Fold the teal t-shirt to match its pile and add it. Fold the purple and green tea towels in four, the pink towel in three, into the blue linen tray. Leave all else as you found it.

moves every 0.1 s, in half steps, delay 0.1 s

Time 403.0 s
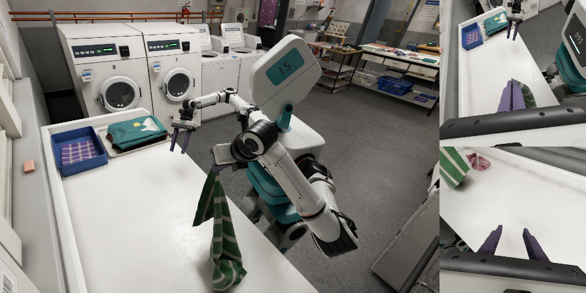C534 R454686497482573433408513538058e522640591 L504620395467579552591512540003e577619335

R513506506491506481500 L454478584510500501500
R515508506491506479500 L454480586510500503500e449478529
R515508506491506479500 L451484588510502503500e451480532
R513508506491506481500 L451486588510502501500
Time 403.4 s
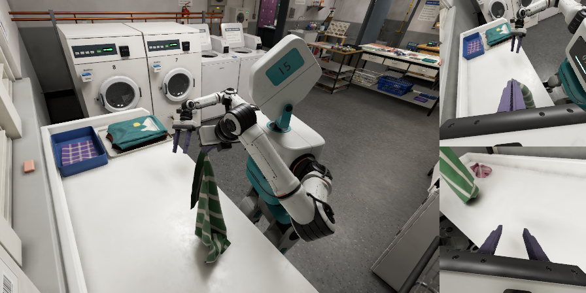C534 R457687498490570429413529541058e523641592 L494616414467575557591510540003e565615341

R514508504491506481500 L454490586510500501500
R512506502492504485500 L462494571508500503500
R510504501493502489500 L473496551506500503500
L486498526
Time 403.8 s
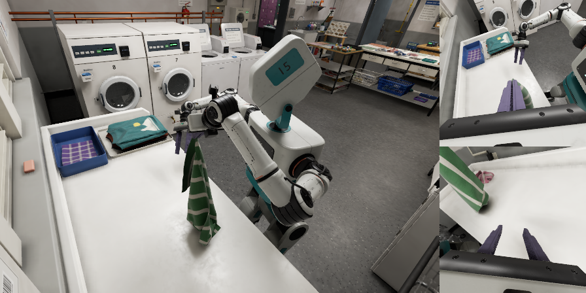C534 R460689499496566425419543541058e524641592 L485614431467571562591508540003e554611349

L495500507502500500500
hold
hold
hold
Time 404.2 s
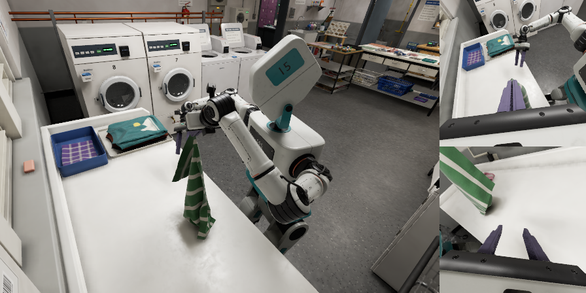C534 R460689499497565424420544541058e524641592 L483614433467570563591507540003e552611351

hold
hold
hold
hold
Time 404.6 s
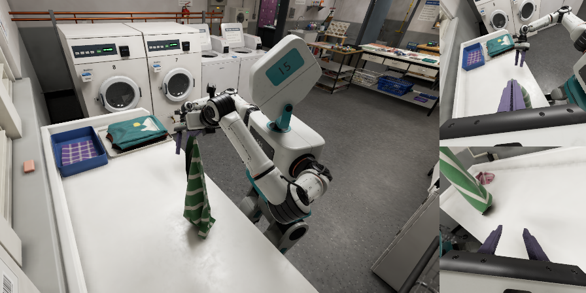C534 R460689499497565424420544541058e524641592 L483614433467570563591507540003e552611351

hold
hold
hold
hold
